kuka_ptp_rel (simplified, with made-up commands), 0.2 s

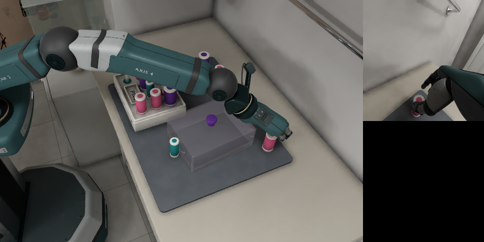R joints 18 55 50 29 45, 843 -218 95, 40 32 -86, 61 -79 -1, 24, tips 15 20 124, 15 74 125, 6 43 74. Torso joints 475. Base. Camera 498 -725 773, 12 64 -76, 99 -17 1

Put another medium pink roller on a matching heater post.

PTP_REL {A1 0.07, A2 -0.08, A3 0.47, A4 -0.73, A5 -0.06}
GRIP(23.9)
